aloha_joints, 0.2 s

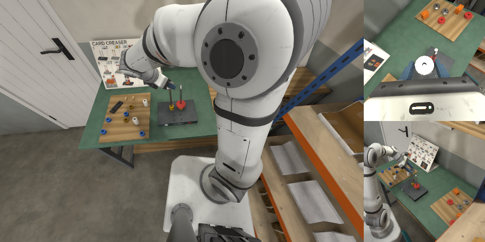R joints -51 13 111 -45 65 -67, 454 262 235, 50 -41 -77, -62 -78 1, 54. Torso joints 449. Base. Camera -8 156 646, 53 5 -85, 9 -100 0
[-0.894, 0.219, 1.945, -0.789, 1.132, -1.169, 0.49, 0.449, 0.000, 0.000, 0.000]

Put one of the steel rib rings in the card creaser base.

[-0.894, 0.241, 1.970, -0.807, 1.099, -1.130, 0.40, 0.449, 0.000, 0.000, 0.000]
